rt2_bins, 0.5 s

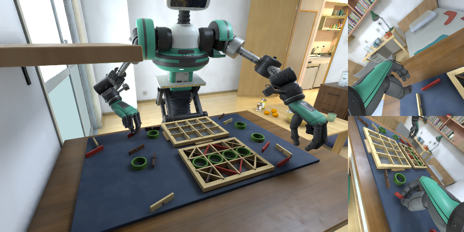R 351 -299 38, 8 9 -99, 69 72 12, 0, tips 15 40 124, 24 55 125, 7 54 125, -10 40 63, -21 40 57. L 658 223 83, 8 2 -100, -95 -30 -8, 19, tips 15 -30 124, 23 -63 125, 6 -64 125, -10 -40 66, -21 -39 59. Base. Camera 1014 -281 384, -89 21 -40, 23 97 -1

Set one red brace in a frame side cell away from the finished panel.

0 121 179 155 133 131 139 255 128 128 128 128 128 128 128 128 128 128 128 125 128 129 126 128 128 128 128 128 128 204 128 128 128 128 128 128 128 128 128 128 128 128 128 128 128 128 128 128
